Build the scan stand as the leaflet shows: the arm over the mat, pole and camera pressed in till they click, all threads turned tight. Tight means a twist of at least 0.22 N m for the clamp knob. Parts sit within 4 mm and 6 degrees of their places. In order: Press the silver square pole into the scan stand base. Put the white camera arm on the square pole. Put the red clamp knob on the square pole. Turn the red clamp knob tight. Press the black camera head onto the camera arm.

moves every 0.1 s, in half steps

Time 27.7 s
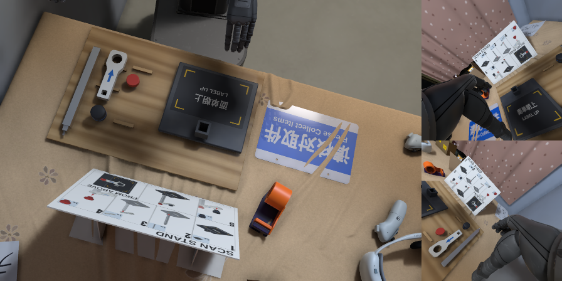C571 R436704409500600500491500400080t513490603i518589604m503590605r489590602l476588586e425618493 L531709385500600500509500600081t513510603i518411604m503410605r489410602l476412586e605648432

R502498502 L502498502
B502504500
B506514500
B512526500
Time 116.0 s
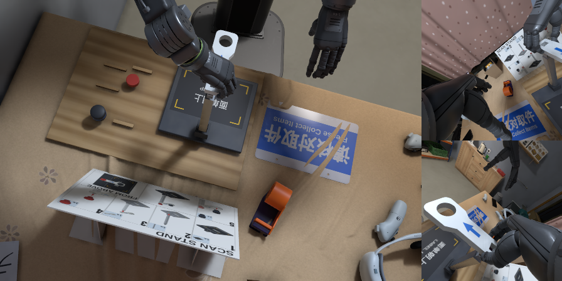C571 R522705349500600501597500478028t512518604i517559606m502559606r489559602l477554592e473655421 L572692362500600500509500600081t513510603i518411604m503410605r489410602l476412586e646631408

hold
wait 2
R500500504
Rt503536485m501489496r501495499
hold
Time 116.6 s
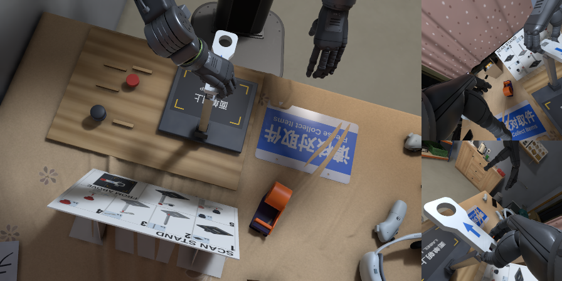C571 R521705349500600501598500478028t512518604i517559606m503559605r489559602l477554592e473656421 L572692362500600500509500600081t513510603i518411604m503410605r489410602l476412586e646631408

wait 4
R500500504
R498504502504502498500
R498506500506502496500
R498508500506502496500
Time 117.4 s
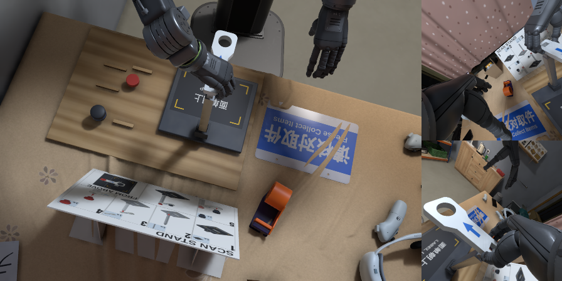C571 R521706349502600503597499477028t512518604i517559606m503559605r490559602l477554592e474656421 L572692362500600500509500600081t513510603i518411604m503410605r489410602l476412586e646631408

R498510500
R500512502
R500512504
R502510504
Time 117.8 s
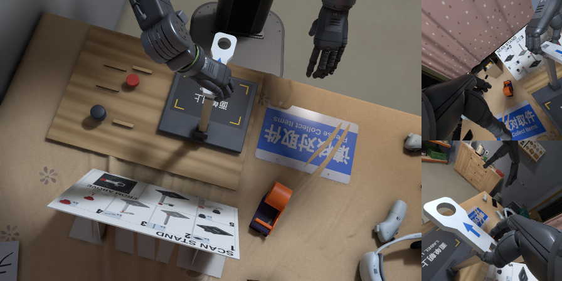C571 R521708349503600504597499477028t512518604i517559606m503559605r490559602l477554592e474658421 L572692362500600500509500600081t513510603i518411604m503410605r489410602l476412586e646631408

R500510504
R502510502
R502512502
R502512504
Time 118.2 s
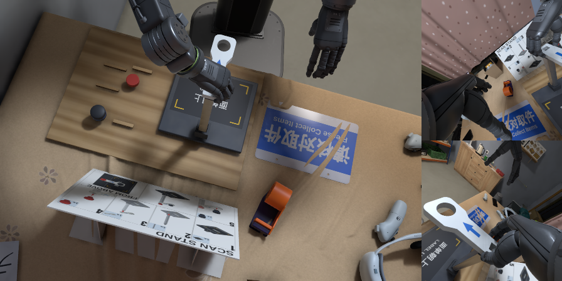C571 R521710349502600504597499477028t512518604i517559606m503559605r490559602l477554592e475659420 L572692362500600500509500600081t513510603i518411604m503410605r489410602l476412586e646631408

R500512504
R500510504
R500510504
R502510504
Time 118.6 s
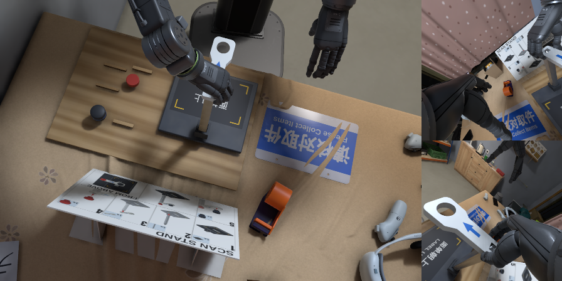C571 R521713349502600504597499477028t512518604i517559606m503559605r490559602l477554592e475660420 L572692362500600500509500600081t513510603i518411604m503410605r489410602l476412586e646631408

R502512502
R502512502
R500510504
R500504504
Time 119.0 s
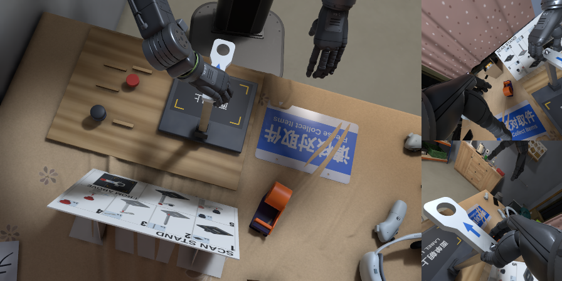C571 R521715349502600504597499477028t512518604i517559606m503559605r490559602l477554592e475662420 L572692362500600500509500600081t513510603i518411604m503410605r489410602l476412586e646631408

hold
hold
R502500506t502528490i500484495m501491497r500496499
R502498508t500510498i500495499m500497499r500499500
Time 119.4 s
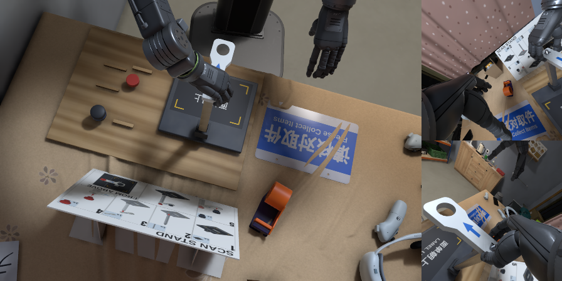C571 R521715349502600504597499477028t512518604i517559606m503559605r489559602l477554592e475662420 L572692362500600500509500600081t513510603i518411604m503410605r489410602l476412586e646631408

Rt500499500i500501500m500501500r500501500l500501500
R502496506t500499500i500501500m500501500r500501500l500502500
R500486504t500499500i500502500m500502500r500502500l500503500
R496472500t500499500i500502500m500502500r500503500l500503500
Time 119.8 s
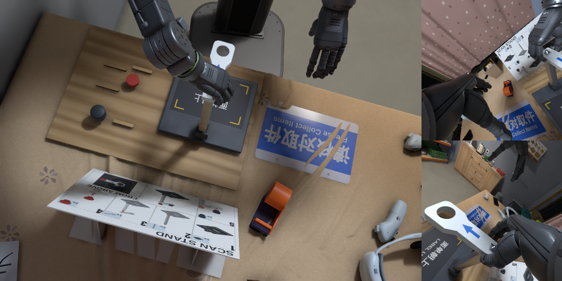C571 R521714349502600504597499477033t511516605i517562606m503561606r489561602l477557592e474661421 L572692362500600500509500600081t513510603i518411604m503410605r489410602l476412586e646631408

R486450492t501495500i500505500m500505500r500506500l500507500e510472492
R470434484498500500500t501491500i500509500m500509500r500510500l500512500
R442430477498502502500t501488500i500513500m500513500r500514500l500515500
R418440479498506502500t500492500i500508500m500509500r500509500
